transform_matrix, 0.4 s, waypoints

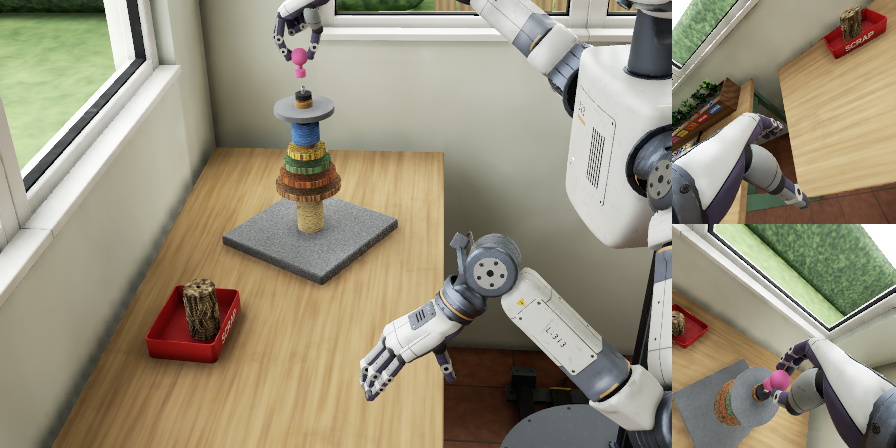R 597 -339 427, 0 1 -100, 97 -24 0, 25, tips 15 27 124, 24 67 125, 6 67 125, -10 43 56, -22 42 51. L 492 320 162, 0 0 -100, -100 0 0, 96, tips 15 12 123, 21 -106 124, 4 -106 125, -13 -107 122, -28 -104 102. Base. Camera 658 1204 958, -7 -86 -51, -99 10 -3
right matrix: 0.241 0.971 0.002 0.597 0.971 -0.241 0.007 -0.339 0.007 0.000 -1.000 0.427; gripper: 0.025; thumb: 0.015 0.027 0.124; index: 0.024 0.067 0.125; middle: 0.006 0.067 0.125; ring: -0.010 0.043 0.056; little: -0.022 0.042 0.051
left matrix: 0.000 -1.000 0.001 0.492 -1.000 0.000 0.000 0.320 0.000 -0.001 -1.000 0.162; gripper: 0.096; thumb: 0.015 0.012 0.123; index: 0.021 -0.106 0.124; middle: 0.004 -0.106 0.125; ring: -0.013 -0.107 0.122; little: -0.028 -0.104 0.102
base: 0.000 0.000 0.000

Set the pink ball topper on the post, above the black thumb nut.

right matrix: 0.239 0.971 0.001 0.594 0.971 -0.239 0.005 -0.350 0.005 0.000 -1.000 0.423; gripper: 0.011; thumb: 0.016 0.042 0.120; index: 0.023 0.061 0.123; middle: 0.006 0.061 0.122; little: -0.021 0.041 0.051
left matrix: 0.000 -1.000 0.000 0.492 -1.000 0.000 0.001 0.320 -0.001 0.000 -1.000 0.161
